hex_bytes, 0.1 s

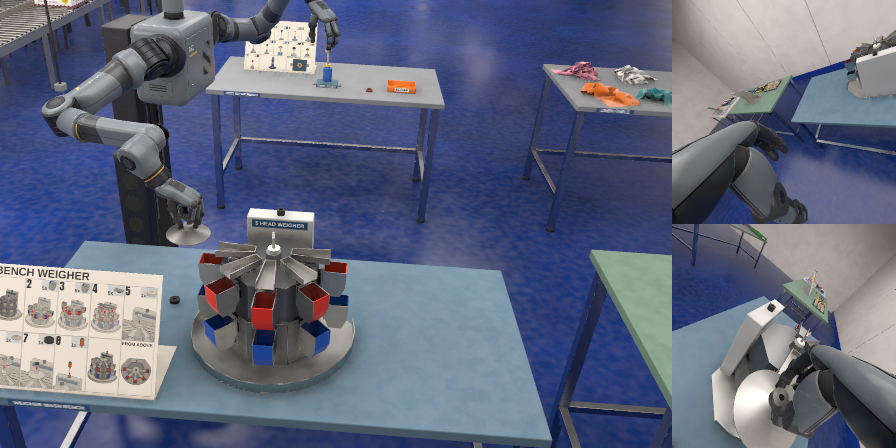R -339 817 1355, -1 100 1, 100 1 -5, 9, tips 16 28 123, 25 64 125, 6 45 64, -14 43 56. L -23 552 2198, 1 100 1, -75 0 67, 69, tips 17 -4 124, 27 -89 125, 6 -89 125, -13 -40 67. Base. Camera 1865, 2 51 86, 100 -5 0

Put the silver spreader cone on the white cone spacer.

7D990C76B800800800FFF80080080080080080080080080080080080080080080080080080046D800800800800800800800800800800800800800800800
